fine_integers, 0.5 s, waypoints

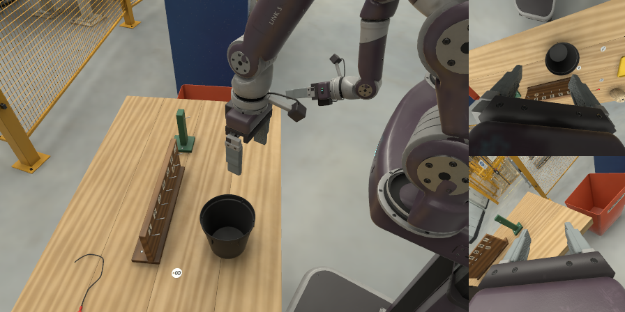R 451 -261 149, 91 8 -41, -10 -91 -40, 69. L 377 171 285, 0 0 -100, 0 100 0, 94. Camera 138 608 782, 37 -59 -71, -85 -53 0
45102,-26068,14920,-23772,4424,-15031,6917,37705,17093,28543,-4,-31405,7,9400

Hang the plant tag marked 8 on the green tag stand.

45106,-25903,14950,-23779,4461,-15046,6917,37702,17123,28541,-4,-31416,10,9400
